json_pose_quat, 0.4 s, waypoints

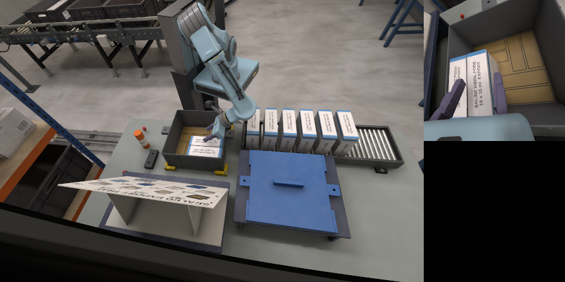R 211 -427 152, -70 -36 -61, -37 92 -12, 54. Base. Camera 569 -849 813, -38 46 -80, 85 51 -12
{"arm": {"position": [0.211, -0.427, 0.152], "rotation": [0.418, 0.145, -0.887, 0.136], "gripper": 0.054}, "base": [0.000, 0.000, 0.000]}

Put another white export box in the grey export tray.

{"arm": {"position": [0.338, -0.355, 0.199], "rotation": [0.388, 0.342, -0.829, 0.212]}}
